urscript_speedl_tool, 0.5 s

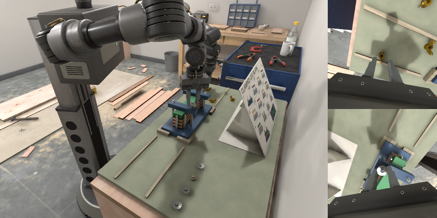R 116 421 704, 0 100 0, -99 0 -14, 27. L 276 521 1121, 0 100 0, -42 0 -91, 32. Base. Camera 600, -1 54 84, 100 2 0

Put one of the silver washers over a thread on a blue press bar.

speedl(in_tool([0.001, -0.001, 0.028, 0.00, 0.00, 0.00]), a=5) # right
rq_move(255) # right
speedl(in_tool([0.000, 0.000, 0.000, 0.00, 0.00, 0.00]), a=5) # left
rq_move(182) # left
set_base([0.000, 0.000, 0.000])
